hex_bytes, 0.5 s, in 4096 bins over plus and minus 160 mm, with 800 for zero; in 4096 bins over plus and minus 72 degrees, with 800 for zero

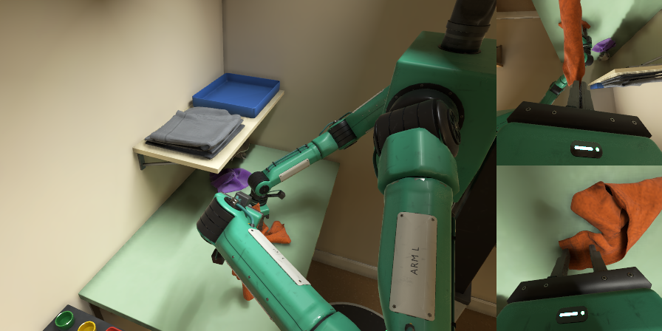R 54 939 954, 0 100 0, 35 0 -94, 39. L 2 543 609, 22 55 80, -88 -24 41, 3. Base. Camera 953, 1 56 83, 100 -2 0

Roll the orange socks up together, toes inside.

7FE8098008017FD801B26800800800800800800F59800800800
